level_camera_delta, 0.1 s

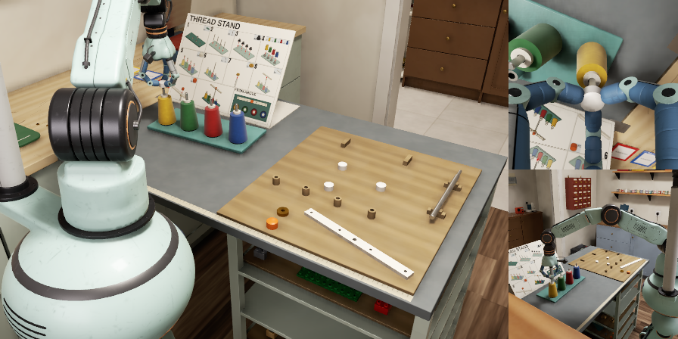R -284 569 1396, -1 100 1, -78 -2 63, 18, tips 0 -19 132, 15 8 132, -13 7 132. Base. Camera 707, -1 53 85, 100 2 0

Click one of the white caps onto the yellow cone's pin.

R500503501500500501485t500513491i482490486m517490487
